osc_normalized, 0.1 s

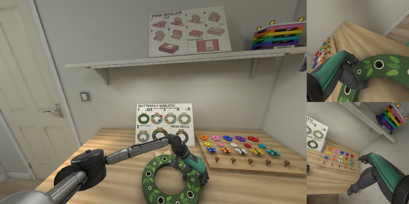R 561 -214 500, 0 0 -100, 100 0 0, 96, tips 15 -12 123, 21 106 124, 4 106 125, -13 107 122, -28 104 102. L 527 47 14, 0 0 -100, -14 99 0, 56, tips 18 2 124, 21 -70 125, 4 -68 125, -12 -65 122, -28 -67 109. Base. Head 27 11. Camera 144 42 517, 85 44 -30, 44 -89 -6

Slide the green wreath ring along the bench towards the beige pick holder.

[0.000, 0.000, 0.000, 0.000, 0.000, 0.000, -1.00, 0.000, 0.000, 0.000, 0.000, 0.000, 0.000, 0.000, 0.000, 0.000, 0.000, 0.000, 0.000, 0.000, 0.000, 0.000, 0.005, -0.009, 0.000, 0.000, 0.000, 0.000, 0.14, 0.000, 0.000, 0.000, 0.000, 0.000, 0.000, 0.000, 0.000, 0.000, 0.000, 0.000, 0.000, 0.000, 0.000, 0.000, 0.000, 0.000, 0.000, 0.000, 0.000]
